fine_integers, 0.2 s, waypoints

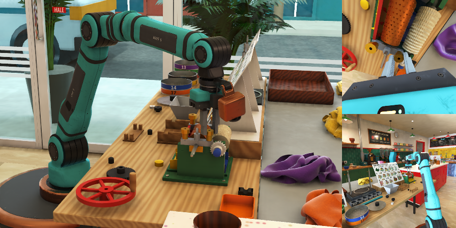R 684 -548 938, 0 0 -100, 85 53 -1, 25. Base. Camera 762 -1933 1414, -13 95 -30, 99 14 1
68399,-54772,93785,-15185,-27496,94,2496,0,0,0

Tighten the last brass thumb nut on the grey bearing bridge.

68412,-54707,93822,-26395,-17171,21,40,-20,-14,-7
